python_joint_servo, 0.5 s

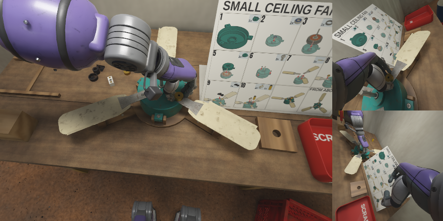R joints 96 104 -45 106 123 -80 -33, 364 -415 324, 0 -1 -100, 74 67 0, 16, tips 17 25 106, 17 69 108, 6 44 74, -10 40 66. L joints 118 39 -106 125 55 -48 44, 417 -4 95, 0 1 -100, -57 82 1, 27, tips 15 -26 124, 24 -69 126, 6 -68 125, -10 -41 58. Torso joints 408. Base. Head 6 61. Camera 159 7 470, 48 5 -88, 10 -100 0
right.servo_j([1.678, 1.807, -0.784, 1.857, 2.139, -1.397, -0.580])
right.gripper.move(0.016)
right.move_thumb(0.017, 0.025, 0.106)
right.move_index(0.017, 0.069, 0.108)
right.move_middle(0.006, 0.044, 0.074)
right.move_ring(-0.010, 0.040, 0.066)
left.servo_j([2.059, 0.678, -1.854, 2.188, 0.961, -0.833, 0.774])
left.gripper.move(0.027)
left.move_thumb(0.015, -0.026, 0.124)
left.move_index(0.024, -0.069, 0.126)
left.move_middle(0.006, -0.068, 0.125)
left.move_ring(-0.010, -0.041, 0.058)
torso.move(0.408)
base.move(0.000, 0.000, 0.000)
head.move(0.097, 1.071)

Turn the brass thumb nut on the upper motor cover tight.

right.servo_j([1.679, 1.807, -0.781, 1.858, 2.139, -1.399, -0.578])
right.move_middle(0.006, 0.043, 0.074)
left.servo_j([1.871, 0.442, -1.691, 2.254, 0.674, -1.662, 1.763])
left.gripper.move(0.020)
left.move_thumb(0.015, -0.030, 0.125)
left.move_index(0.024, -0.063, 0.126)
left.move_middle(0.007, -0.065, 0.126)
left.move_ring(-0.010, -0.040, 0.065)
head.move(0.098, 1.069)
